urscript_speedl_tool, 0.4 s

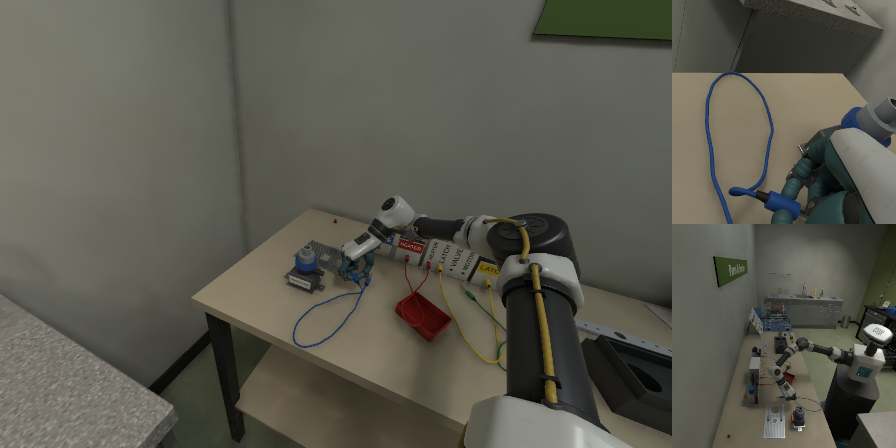R 102 423 479, 1 99 -15, -95 -4 -32, 0, tips 18 36 106, 19 58 107, 7 45 63, -10 43 56, -22 41 51. Base. Head -43 20. Camera 464, 6 47 88, 99 -12 0

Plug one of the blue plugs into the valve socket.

speedl(in_tool([-0.027, -0.027, 0.078, 0.02, 0.07, 0.25]), a=5)
rq_move(255)
set_thumb([0.000, 0.000, 0.000])
set_index([0.000, 0.000, 0.000])
set_middle([0.000, 0.000, 0.000])
set_ring([0.000, 0.000, 0.000])
set_little([0.000, 0.000, 0.000])
set_base([0.000, 0.000, 0.000])
set_head([0.00, 0.00])
